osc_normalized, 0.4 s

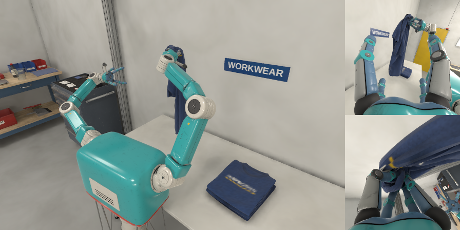R 475 2 751, 90 43 -1, -41 85 -33, 7, tips 0 -19 120, 10 0 129, 0 2 126, -6 0 122. L 423 402 581, 22 -96 17, -55 2 84, 126, tips 0 73 123, 73 0 123, 0 -73 123, -73 0 123. Base. Camera -490 -671 1014, 71 51 -48, 56 -83 -4

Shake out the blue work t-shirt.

[0.000, 0.000, 0.000, 0.000, 0.000, 0.000, 1.00, 0.000, 0.000, 0.000, 0.000, 0.000, 0.000, 0.000, 0.000, 0.000, 0.000, 0.000, 0.000, 0.000, 0.000, 0.000, 0.000, 0.000, 0.000, -1.00, 0.000, 0.000, 0.000, 0.000, 0.000, 0.000, 0.000, 0.000, 0.000, 0.000, 0.000, 0.000, 0.000, 0.000, 0.000]
